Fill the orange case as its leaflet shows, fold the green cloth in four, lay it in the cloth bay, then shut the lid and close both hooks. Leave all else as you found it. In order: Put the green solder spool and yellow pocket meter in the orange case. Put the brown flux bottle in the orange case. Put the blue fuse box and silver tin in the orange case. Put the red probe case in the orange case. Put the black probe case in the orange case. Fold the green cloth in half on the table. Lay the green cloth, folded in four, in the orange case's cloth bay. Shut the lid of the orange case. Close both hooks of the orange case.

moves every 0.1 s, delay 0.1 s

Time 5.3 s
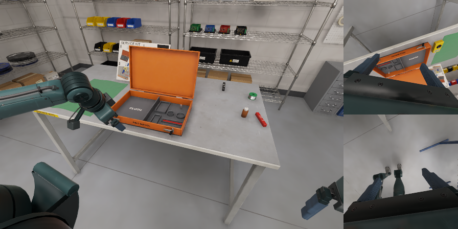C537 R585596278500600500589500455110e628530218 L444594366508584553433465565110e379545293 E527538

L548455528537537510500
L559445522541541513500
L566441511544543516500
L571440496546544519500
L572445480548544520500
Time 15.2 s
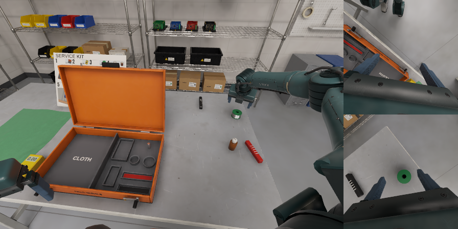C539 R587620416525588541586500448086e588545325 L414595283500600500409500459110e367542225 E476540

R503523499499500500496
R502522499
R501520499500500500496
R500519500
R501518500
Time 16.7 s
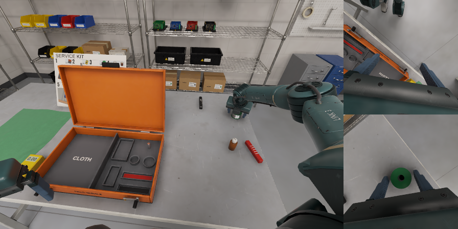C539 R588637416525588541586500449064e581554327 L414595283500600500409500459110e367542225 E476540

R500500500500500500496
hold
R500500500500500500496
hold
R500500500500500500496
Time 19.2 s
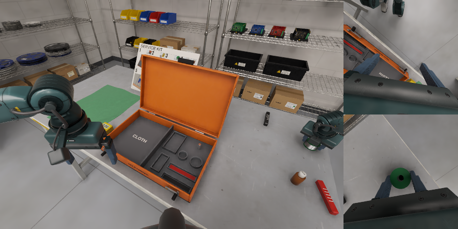C539 R656637363539588527557500418049e614554285 L443595313500600500400500500110e376542278 E500540

R498477500
R491469498500498500500
R481470494499495500500
R467473490499491500500
R455478487499487501500e516480477 Le499500500
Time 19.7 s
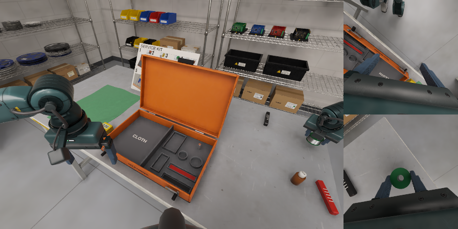C539 R650624362538588529561499421049e621544277 L443595313500600500400500500110e376542278 E500540

R447481485498485501500
R443481484498485501500
R442481484498485501500
R443481484498484501500
R443482484498484501500
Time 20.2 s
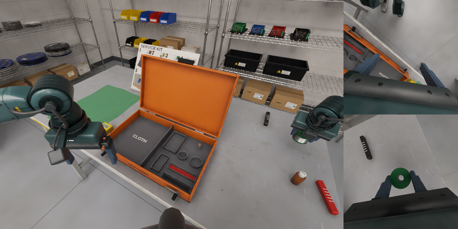C539 R624614355529589535579499438049e626539268 L443595313500600500400500500110e376542278 E500540

R442481484498484501500
R442481484498485501500e499492501
R442481484498485501500e498491504
R442481484498484501500e496492508
R441481483498484501500e494492512
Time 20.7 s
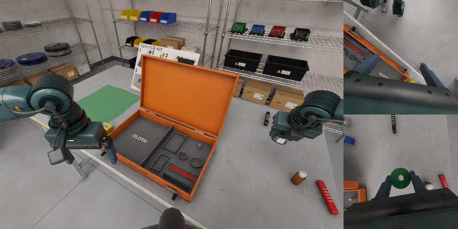C539 R594604346518590539593498463049e627535266 L443595313500600500400500500110e376542278 E500540

R442481483498484502500e491491516
R444482484498485501500e489490519
R449483485498486501500e488489519
R456485487498488501500e488491518
R466488490499491501500e489492515
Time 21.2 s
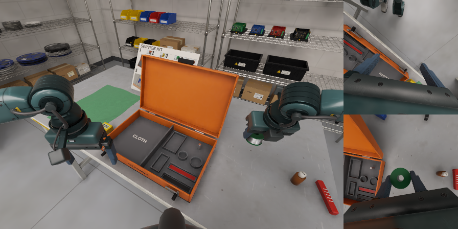C539 R564594337505592539599499490049e622530274 L443595313500600500400500500110e376542278 E500540

R477493493499494501500e491493511
R488496497500496501500e495496505
Re500499500
R500500500500500500500
hold
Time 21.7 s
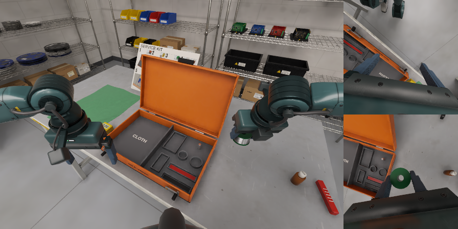C539 R553591334500592539600500501049e619528279 L443595313500600500400500500110e376542278 E500540

hold
B500503497
B501507491
B503512484
B505517478
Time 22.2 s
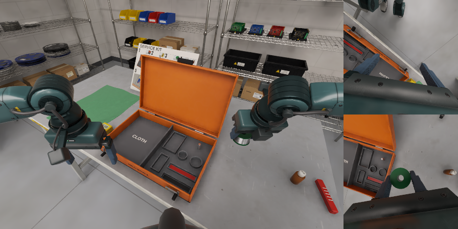C539 R553591334500592539600500500049e618528279 L443595313500600500400500500110e376542278 E500540

B506522473
B507526468
B508529463
B510531459
B510534456
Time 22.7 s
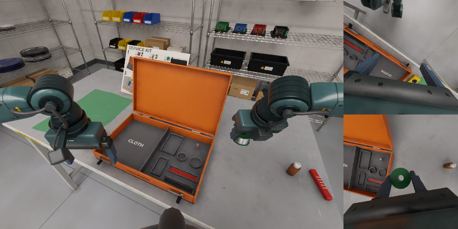C539 R553591334500592539600500500049e618528279 L443595313500600500400500500110e376542278 E500540

B511536454
B511537453
B511537452
B511537453
B511536454
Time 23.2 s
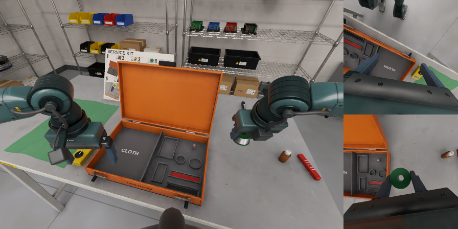C539 R553591334500592539600500500049e619528279 L443595313500600500400500500110e377542278 E500540

B510534456
B509532459
B508529463
B507525468
B506521473
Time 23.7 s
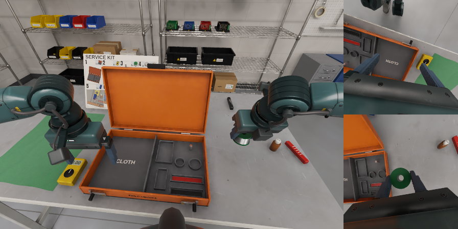C539 R553591334500592539600500500049e619528279 L443595313500600500400500500110e377542278 E500540

B505517478
B504512484
B502507491
hold
hold
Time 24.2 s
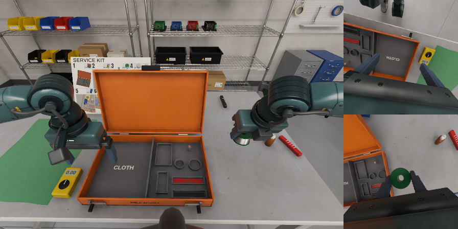C539 R553591334500592538600500500049e619528279 L443595313500600500400500500110e377542278 E500540

hold
hold
hold
L490506502
L479514504500500500493
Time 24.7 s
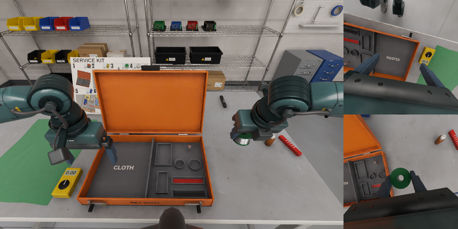C539 R553591334500592539600500500049e618528279 L442596313500600500400500500110e376542277 E500540

L467522506500501500500
L458526508500501500489
L453530509
L450531510500501500496
L453530509
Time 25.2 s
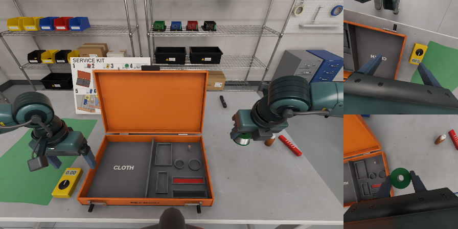C539 R553591334500592539600500500049e618528279 L423608316500600500400500501094e370545266 E500540

L459526508
L470519506
L479513504
L489507502
hold
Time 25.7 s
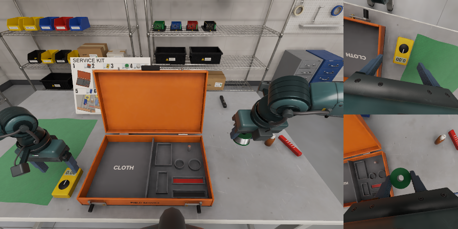C539 R553591334500592539600500500049e618528279 L405619320500600499400500502093e367546258 E500540

hold
hold
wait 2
L500508500500501500496
L500517499
L499525498500501500496
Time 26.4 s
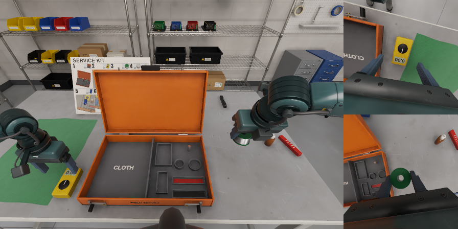C539 R553591334500592539600500500049e618528279 L405622320500600500400500502089e367546258 E500540

L499527499
L499524499501500501496
L500520500
L500517500500500500496e502502505
L500514500
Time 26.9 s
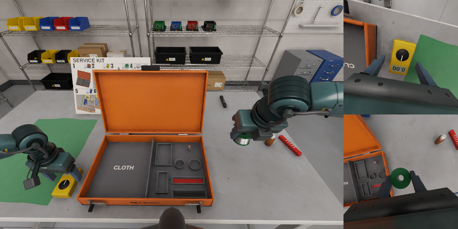C539 R553591334500592539600500500049e618528279 L405634319499600500400499503079e368550260 E500540

L500508500
hold
hold
L500500500500500500496
hold
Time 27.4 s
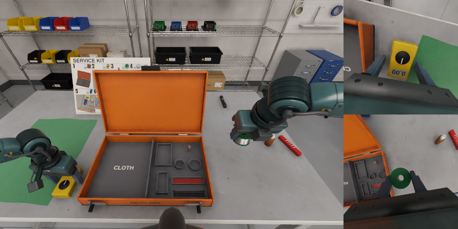C539 R553591334500592539600500500049e618528279 L405637319500600500400500503075e369551261 E500540

L500500500500500500496
hold
L500499500500500500496
hold
L500500500500500500496
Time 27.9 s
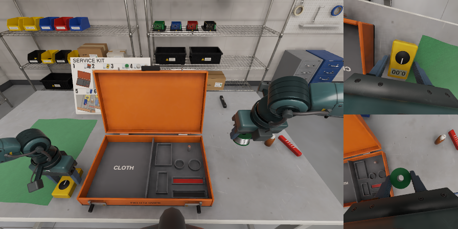C539 R553591334500592539600500500049e618528279 L405637319500600500400500503067e369551261 E500540

hold
L500500500500500500496
hold
L500500500500500500496
hold
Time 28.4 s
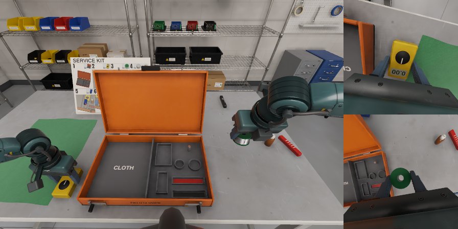C539 R553591334500592539600500500049e618528279 L405637319500600500400500503056e369551261 E500540

L500500500500500500496
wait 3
L500489500
L501477500
L506469502
L514468504
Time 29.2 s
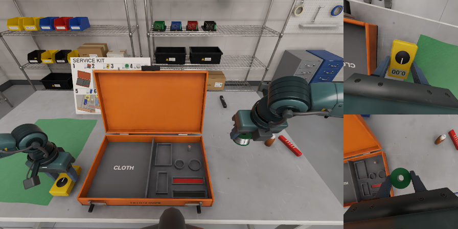C539 R553591334500592538600500500049e618528279 L405631319500600500400500503056e368549260 E500540

L527469509
L539471514
L548476517
L553482518e522500542
L555490519e527502544
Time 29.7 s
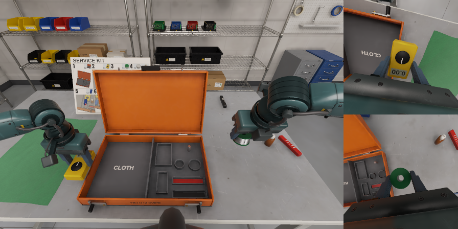C539 R553591334500592539600500500049e618528279 L424616326499600500400499503056e372548270 E500540

L556496520500499500500e532505544
L557502520500499499500e536506542
L556505519
L556506519
L556506520
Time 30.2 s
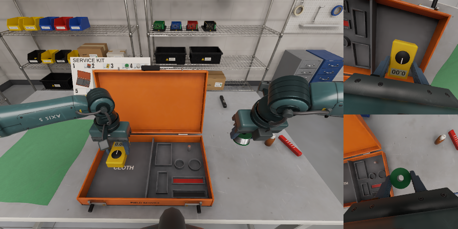C539 R553591334500592539600500500049e618528279 L453616336499600500400499502056e390550293 E500540

L556506520500499500500
L555506519
L550505517
L542505515501500499500
L531503512
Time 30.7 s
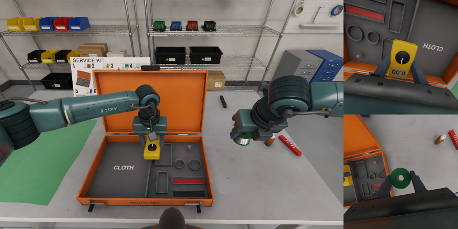C539 R553591334500592539600500500049e618528279 L484620347499600500400499501056e420555309 E500540

L522502508
L511501504
L503500501
hold
L500499500
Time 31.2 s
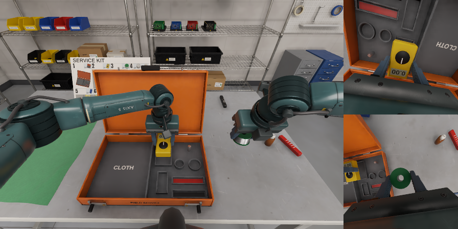C539 R553591334500592539600500500049e618528279 L490620349500600500400500501056e426555310 E500540

hold
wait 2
L499509501
L498518501501500500500
L499523501
L499522501
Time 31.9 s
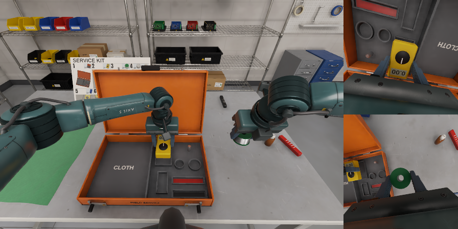C539 R553591334500592539600500500049e618528279 L489624349500600501400500501056e427557310 E500540

L500519501
L500516500
L500513500
L499512500
L499507500
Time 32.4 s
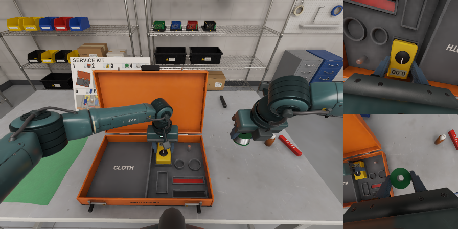C539 R553591334500592539600500500049e618528279 L489635350500600501400500501056e429562309 E500540

hold
hold
L500501499500500500511
hold
hold
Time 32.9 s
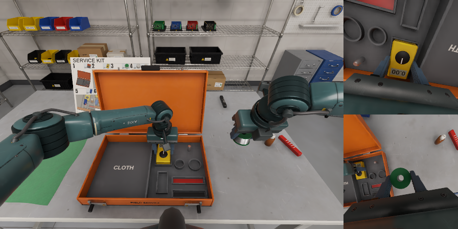C539 R553591334500592539600500500049e618528279 L489636350499600501400499501060e429562309 E500540

hold
L500494500
L500483500
R496503502 L498475500500495500500
R489508506501500500500 L494474498499488499500
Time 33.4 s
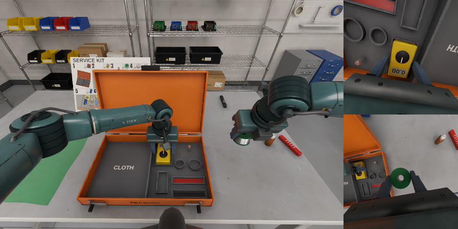C539 R553591334500592539600500500049e618528280 L489631350500600501400500500067e427560309 E500540

R480514512502500500500 L489477495498477497500
R472520517502500500500 L484481492496466496500
R466525520503500500500 L480483491495459496503
R462528522504500500500 L479484492495457495500
R460529523504500500500 L479484492496457495500
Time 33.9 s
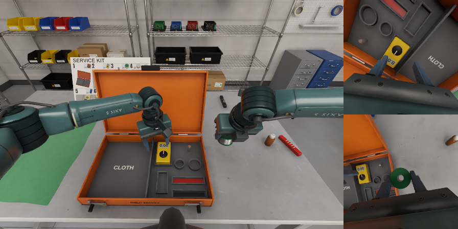C539 R542600341500591541600500500049e608530291 L483621347505600498411503455070e418557307 E500540

R460529524503500500500 L479484491495457495500
R462527522503500501500e462515524 L479483491495457495500
R467523519503500501500 L478483491495457495500
R474518515503500500500 L478483491496457495503
R481513512 L478483492497458495500
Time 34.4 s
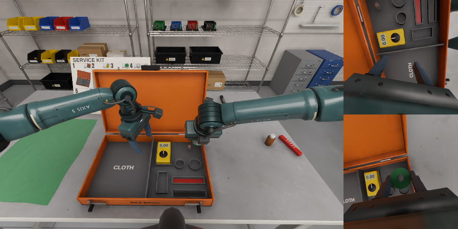C539 R522614353500589546600500500049e588538306 L471612342516599499470503405070e401556300 E500540

R489508507 L479483494499458495500
R495503503501500500500 L480484495502457496500
L480485495503457496500
L479485495504457495500
R501500500 L478485495504457495500
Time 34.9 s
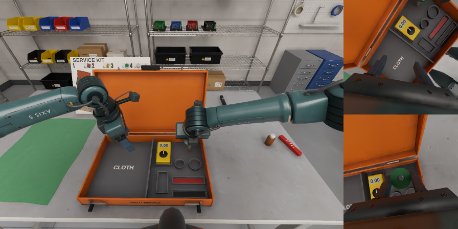C539 R516618356500588548600500500049e581542308 L460603339519597514547504412073e387554289 E500540

L477484495504457496503e485492484
L477484495504457496500e487491486
L476484494504457496500
L477485494504459496500
L479486494504464496500
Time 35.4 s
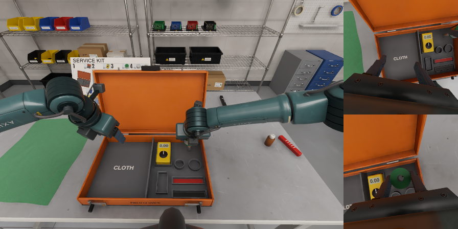C539 R516619356500588548600500499049e581542308 L448595336507594534596503472076e379551281 E500540

L486490496502475497500
L493496498501489499500
L499500500500497500500
L500501500
hold
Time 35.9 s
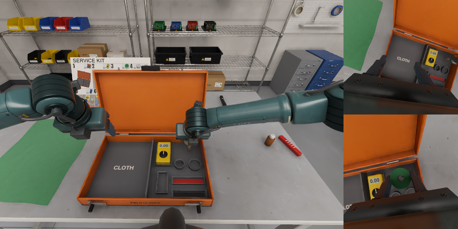C539 R516619356500588548600500499049e581542308 L442591334496592539600500509076e377550279 E500540

R501504501
R503512502
R504519503499500501500
R502520502
R501519500
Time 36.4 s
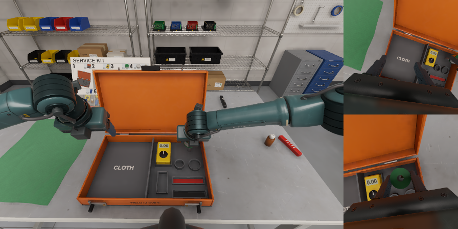C539 R517623357500588547600500499049e581545308 L442591334496592539600500509076e377550279 E500540

R500516499
R500513500
R500512500
R500512500
R500511500
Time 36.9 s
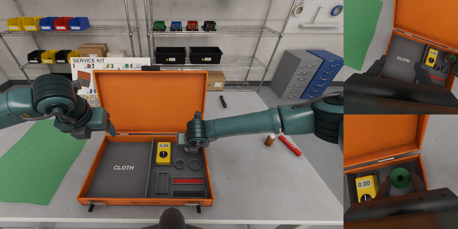C539 R517632357500588547600500499049e580550308 L442591334496592539600500509076e377550279 E500540

R500508500
hold
hold
R500501500500500500511
hold
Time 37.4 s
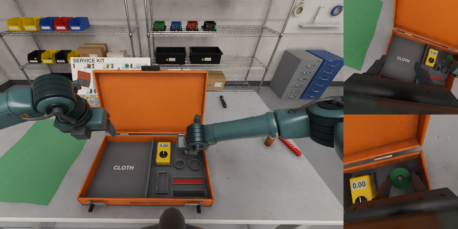C539 R517635357500588547600500499049e579552308 L442591334496592539600500509076e377550279 E500540

hold
hold
R500498500
R500489500
R501479501
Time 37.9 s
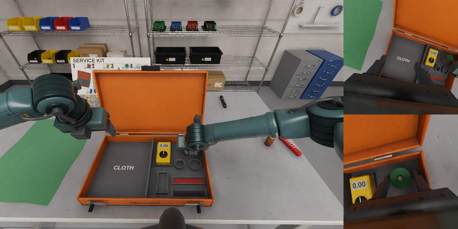C539 R517634357500588547600501499060e580551308 L442591334496592539600500509076e377550279 E500540

R506474504499501500500
R514474507499503500500
R529479511498504500500
R543486513497505500503
R553490512496507501500
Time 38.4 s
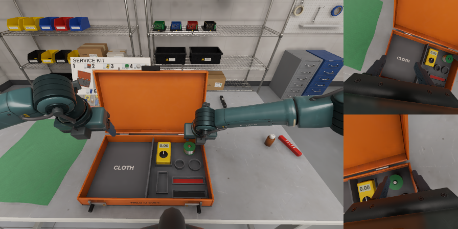C539 R526623361502589545600500495062e585544307 L442591334496592539600500509076e378550279 E500540

R557494508495509501500
R559495505495509501500
R559497504495509501500
R559497504495508501500
R558497503495508501500
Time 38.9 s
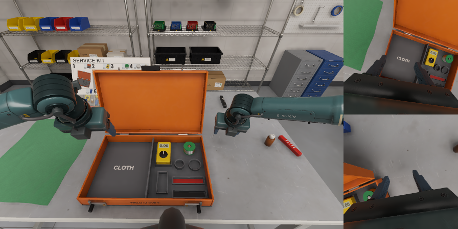C539 R557620364506593537598502480063e602541297 L442591334496592539600500509076e377550279 E500540

R558497503496508501500e520496483
R559497504496508500503e517497484
R558497504496508500500e515499486
R556497503496508501500e512501488
R551497503496507501500e509501491
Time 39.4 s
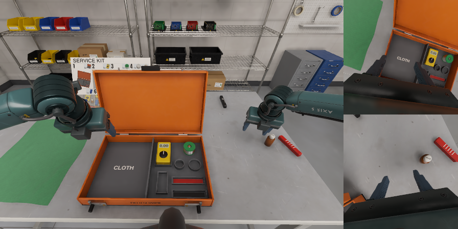C539 R588618366509596528594501466066e612540288 L442591334496592539600500509076e377550279 E500540

R544498502497506501500e506501495
R533499502497504500500
R523499501498503500500
R511499501
hold
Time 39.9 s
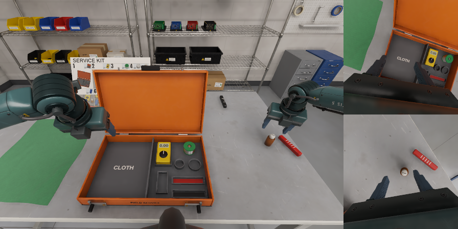C539 R607617367510597522591500458066e615540285 L442591334496592539600500509076e377550279 E500540

R500500500
hold
hold
hold
R502508499500500499496
R504515499
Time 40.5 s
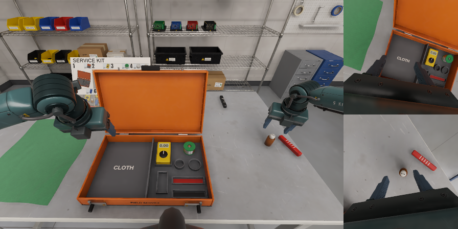C539 R607617367510597522591500458066e615540285 L442591334496592539600500509076e377550279 E500540

R504520499500501500496
R502521500
R501521500500500500496
R500521500
R500519500
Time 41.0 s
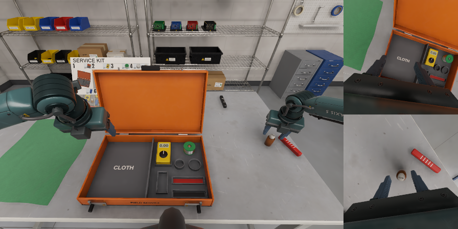C539 R608627367511597522590500457054e614545286 L442591334496592539600500509076e377550279 E500540

R500517500
R500510500
hold
R500500500500500500497
R500500500500500500496
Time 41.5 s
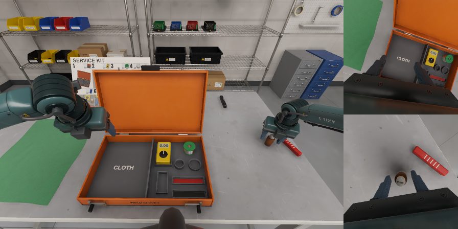C539 R608634367511597522590500457054e612548288 L442591334496592539600500509076e377550279 E500540

R500500500500500500496
hold
R500500500500500500496
hold
R500500500500500500496
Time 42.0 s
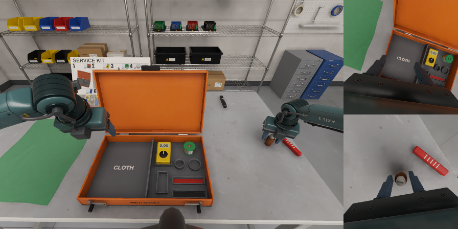C539 R608634367511597522590500457043e612548288 L442591334496592539600500509076e377550279 E500540

hold
R500500500500500500496
hold
R500500500500500500496
hold
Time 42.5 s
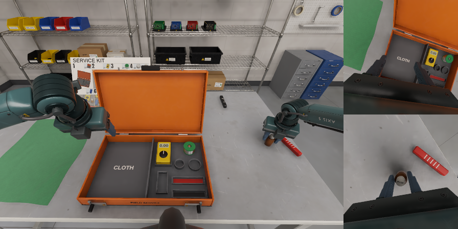C539 R608634367511597522590500457035e612548288 L442591334496592539600500509076e377550279 E500540

R500500500500500500496
hold
R500500500500500500496
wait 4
R500489499
R498478499
